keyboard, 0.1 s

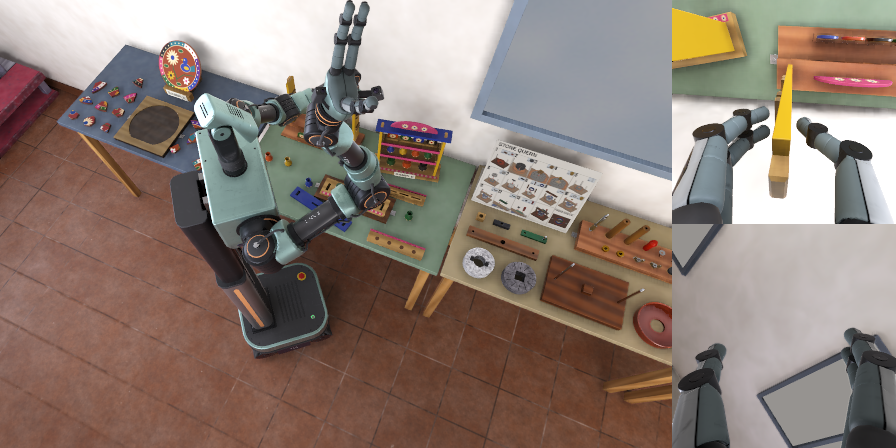R 27 466 498, 30 -93 -23, -13 -28 95, 126, tips 0 -75 146, 12 74 147, -12 74 147. L 51 1544 1335, 12 98 12, -91 6 41, 29, tips 0 23 146, 12 -24 146, -12 -23 147. Base. Camera 2553, -2 90 44, 100 3 0

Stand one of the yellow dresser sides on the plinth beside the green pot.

L> x9 thumb 0 -2 0 index 0 1 0 middle 0 1 0
